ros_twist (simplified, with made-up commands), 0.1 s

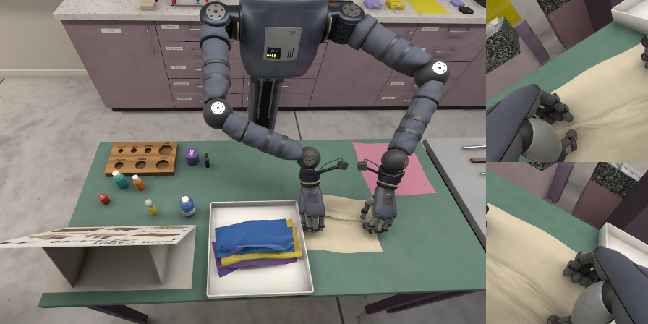R 625 92 16, 6 19 -98, 100 -7 5, 57, tips 16 10 124, 21 83 125, 4 82 125, -13 84 122, -27 85 110. L 636 257 14, 4 -19 -98, -100 7 -5, 19, tips 17 -40 119, 20 -69 124, 5 -80 124, -13 -83 121, -28 -84 109. Base. Camera 978 -197 826, -59 6 -80, 6 100 3

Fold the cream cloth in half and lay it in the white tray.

right_twist: {linear: {x: 0.000, y: 0.000, z: 0.000}, angular: {x: 0.01, y: -0.04, z: 0.00}}
right_gripper: {position: 0.046}
right_thumb: {thumb_x: 0.006, thumb_y: 0.102, thumb_z: -0.013}
right_index: {index_x: -0.005, index_y: -0.034, index_z: -0.005}
right_middle: {middle_x: -0.004, middle_y: -0.023, middle_z: -0.006}
right_ring: {ring_x: 0.000, ring_y: -0.022, ring_z: 0.000}
right_little: {little_x: 0.001, little_y: -0.020, little_z: 0.004}
left_twist: {linear: {x: 0.002, y: 0.004, z: 0.001}, angular: {x: 0.00, y: 0.00, z: 0.00}}
left_gripper: {position: 0.051}
left_thumb: {thumb_x: -0.002, thumb_y: -0.020, thumb_z: -0.001}
left_index: {index_x: 0.002, index_y: 0.016, index_z: 0.000}
left_middle: {middle_x: -0.001, middle_y: 0.019, middle_z: -0.002}
left_ring: {ring_x: 0.000, ring_y: 0.015, ring_z: 0.000}
left_little: {little_x: 0.000, little_y: 0.011, little_z: 0.001}
cmd_vel: {linear: {x: 0.000, y: 0.000}, angular: {z: 0.00}}
